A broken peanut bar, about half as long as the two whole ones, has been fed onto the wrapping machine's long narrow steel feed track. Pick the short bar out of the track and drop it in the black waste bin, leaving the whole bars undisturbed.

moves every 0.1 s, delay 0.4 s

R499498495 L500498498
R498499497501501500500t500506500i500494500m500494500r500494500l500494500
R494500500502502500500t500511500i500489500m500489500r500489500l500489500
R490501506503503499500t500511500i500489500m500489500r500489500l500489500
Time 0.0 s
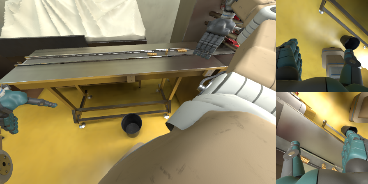C551 R629579413500600500425500434157t500404681i543593684m514593684r486593684l457593684e606524333 L352622306500600499575501567156t500597680i543407683m514407683r486407683l457407683e396581240

R484502514505505499500t500510499i500489500m500489500r500489500l500489500
R478504522508508499500t500509499i500489500m500489500r500489500l500489500 L500499499
R474504526509509499500t500510499i500489499m500489499r500489499l500489499
R471505528510510500500t500510499i500490499m500490499r500490499l500490499
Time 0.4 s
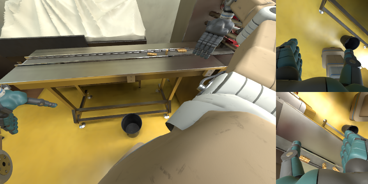C551 R627579414501600501423501436148t500411682i543585684m514585684r486585684l457585684e606524333 L352622306500600499575501567156t500597680i543407683m514407683r486407683l457407683e396581240

R469505529511510502500t500510500i500489500m500489500r500489500l500489500
R470505528511510503500t500511500i500488500m500488500r500488500l500488500
R470505527510510503500t500511500i500488500m500488500r500488500l500488500
R468505527510510504500t500511500i500488500m500488500r500488500l500488500
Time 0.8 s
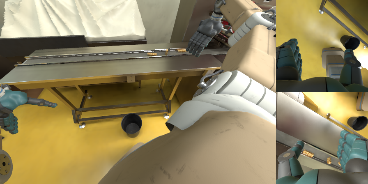C551 R618581426503599512416509446124t500422681i543571684m514571684r486571684l457571684e604529336 L352622306500600499575501567156t500597680i543407683m514407683r486407683l457407683e396581240

R467505527510511505500t500511500i500488500m500488500r500488500l500488500
R468506526509511505500t500511500i500488500m500488500r500488500l500488500
R467506525509512506500t500511500i500488500m500488500r500488500l500488500
R466506525508512507500t500511500i500488500m500488500r500488500l500488500
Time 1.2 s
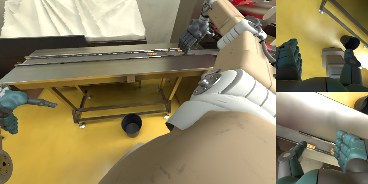C551 R605584440502597525409512461099t500433681i543558684m514558684r486558684l457558684e599535340 L352622306500600499575501567156t500597680i543407683m514407683r486407683l457407683e396581240

R466507523507513507500t500511500i500488500m500488500r500488500l500488500
R467507520505513507500t500512500i500488500m500488500r500488500l500488500
R469506516504512506500t500512500i500495500m500495500r500495500l500495500
R473505511502510505500t500512500i500495500m500495500r500495500l500495500
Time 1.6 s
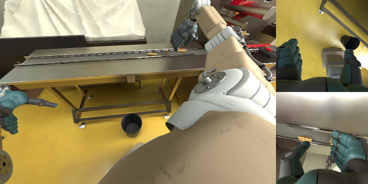C551 R593587451500593536403509477077t500443681i543545684m514545684r486545684l457545684e592541345 L352622306500600499575501567156t500597680i543407683m514407683r486407683l457407683e396581240

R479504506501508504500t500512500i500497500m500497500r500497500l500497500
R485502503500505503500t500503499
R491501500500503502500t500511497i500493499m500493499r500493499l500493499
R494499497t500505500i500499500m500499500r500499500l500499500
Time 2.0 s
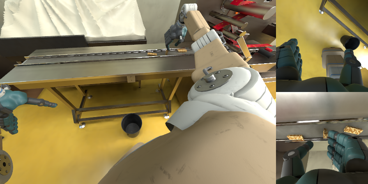C551 R578591461498590543400500496052t500455681i543532684m514532684r486532684l457532684e581546350 L352622305500600499575501567156t500597680i543407683m514407683r486407683l457407683e397581240

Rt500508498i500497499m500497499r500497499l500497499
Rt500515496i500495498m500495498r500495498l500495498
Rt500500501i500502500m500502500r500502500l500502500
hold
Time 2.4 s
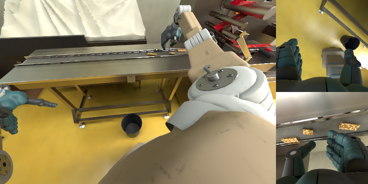C551 R571593465498590542400495505036t500465680i543527683m514527683r486527683l457527683e573546354 L353622305500600499575501567156t500597680i543407683m514407683r486407683l457407683e397581239

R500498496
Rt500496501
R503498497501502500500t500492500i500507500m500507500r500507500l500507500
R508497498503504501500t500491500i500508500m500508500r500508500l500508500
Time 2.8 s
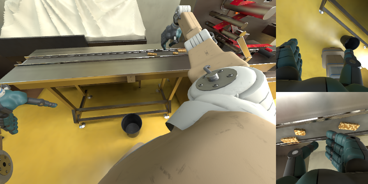C551 R571593465498590543400495505028t500473679i543526682m514526682r486526682l457526682e573546353 L353622305500600499575501567156t500597680i543407683m514407683r486407683l457407683e397581240

R517497501506508504500
R526498503508512506500
R531502504509516509500
R533505504509519511500
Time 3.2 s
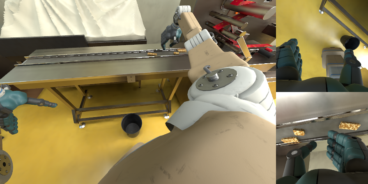C551 R572593465498590543400495507040t500466680i543532683m514532683r486532683l457532683e573547353 L353622305500600499575501567156t500597680i543407683m514407683r486407683l457407683e397581240

R528509503507518511500
R521510501505515510500
R512509499503511507500
R507505497501507504500
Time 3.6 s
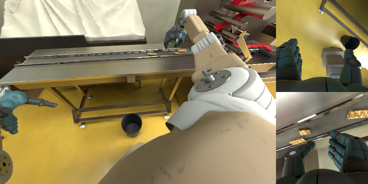C551 R583594468499584554405483525050t500461680i543536683m514536683r486536683l457536683e581548350 L353622305500600499575501567156t500597680i543407683m514407683r486407683l457407683e397581240

R503501496501503502500
R501499496
R500498496500500500500
hold
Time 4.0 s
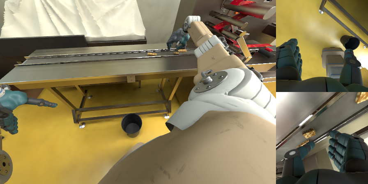C551 R591599470500581559415469542051t500460680i543536683m514536683r486536683l457536683e585550348 L352622305500600499575501567156t500597680i543407683m514407683r486407683l457407683e396581240

hold
R500497496
Rt500501500
R500496496501498498500
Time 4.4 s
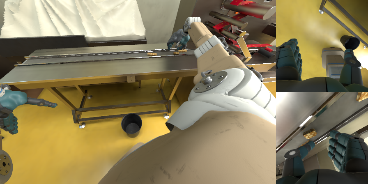C551 R591600470499581559416468543051t500460680i543536683m514536683r486536683l457536683e585550348 L352622305500600499575501567156t500597680i543407683m514407683r486407683l457407683e396581240

R500496496501493495500
R501496496500485489500
R501495496500478484500
R500495496501472479500
R501494496501469477500
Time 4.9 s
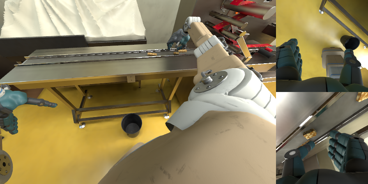C551 R591599470500581559415469542050t500460680i543536683m514536683r486536683l457536683e585550348 L352622305500600499575501567156t500597680i543407683m514407683r486407683l457407683e397581240

R502494495500467476500
R502494495500467475500
R501494496501467475500
R501494497501467476500
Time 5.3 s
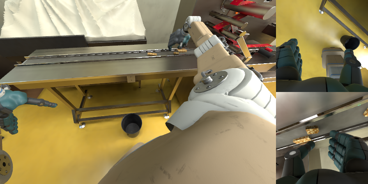C551 R591599470500581559401490513050t500461680i543536683m514536683r486536683l457536683e585550348 L352622305500600499575501567156t500597680i543407683m514407683r486407683l457407683e397581240

R502495496500467476500
R502495496500467475500
R501495496500467475500
R501495496500467476500
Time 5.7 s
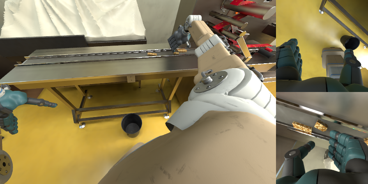C551 R592597470500581559410525465050t500461680i543536683m514536683r486536683l457536683e586549348 L352622305500600499575501567156t500597680i543407683m514407683r486407683l457407683e397581240

R501496496500467476500
R501497496500467475500
R501497495500466475500
R501497495500466476500
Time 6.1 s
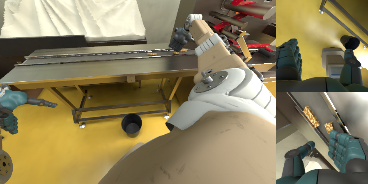C551 R593596470501581558452551429050t500461680i543536683m514536683r486536683l457536683e585549348 L352622305500600499575501567156t500597680i543407683m514407683r486407683l457407683e396581240

R502497496500467476500
R502497496500467476500
R501498496500467476500
R501498495500467476500
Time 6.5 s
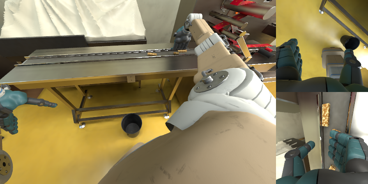C551 R593596470501581558512557419050t500461680i543536683m514536683r486536683l457536683e585548348 L352622305500600499575501567156t500597680i543407683m514407683r486407683l457407683e397581240

R500499495500467475500
R501499496499467475500
R501500496499467476500
R500500496499466476500
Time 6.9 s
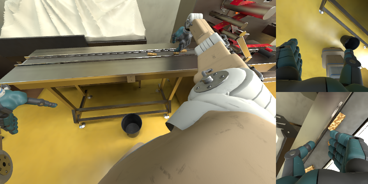C551 R594596470501582558567542439050t500461680i543536683m514536683r486536683l457536683e585548348 L352622305500600499575501567156t500597680i543407683m514407683r486407683l457407683e397581240

R501501495500467477500
R501501495500469478500
R501502495500474481500
R500502496500479484500
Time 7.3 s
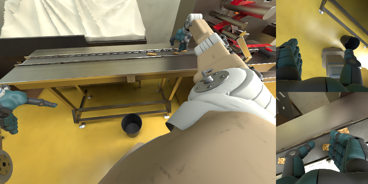C551 R594596470502582558598510482050t500461680i543536683m514536683r486536683l457536683e585548348 L352622305500600499575501567156t500597680i543407683m514407683r486407683l457407683e396581240

R500501496500485489500
R500499496500491493500
R500498496500495497500
hold
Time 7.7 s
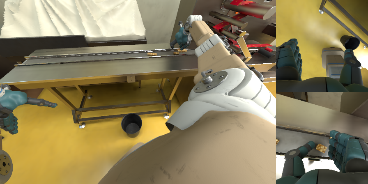C551 R595598470502582558594478527050t500461680i543536683m514536683r486536683l457536683e585549348 L352622305500600499575501567156t500597680i543407683m514407683r486407683l457407683e396581240

hold
hold
hold
R500497495
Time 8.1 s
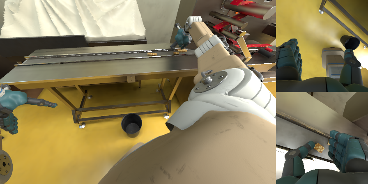C551 R595599470503581558585467542050t500461680i543536683m514536683r486536683l457536683e585550348 L352622305500600499575501567156t500597680i543407683m514407683r486407683l457407683e397581240

R500496494
R500495493
hold
hold
hold
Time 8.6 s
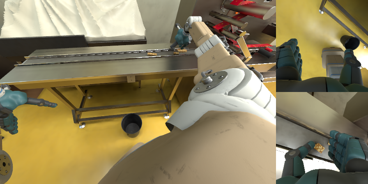C551 R595599469502582558585468542050t500461680i543536683m514536683r486536683l457536683e585550348 L352622305500600499575501567156t500597680i543407683m514407683r486407683l457407683e397581240

R500498496
R501502497
R501507498
R500512498
R500515497
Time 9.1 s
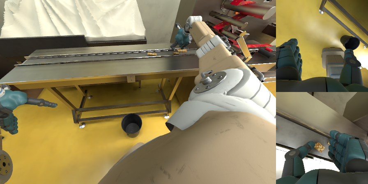C551 R595599469502582558585468542050t500461680i543536683m514536683r486536683l457536683e587550347 L352622305500600499575501567156t500597680i543407683m514407683r486407683l457407683e396581240

R500515496
R500512496
R500507496
R499503496
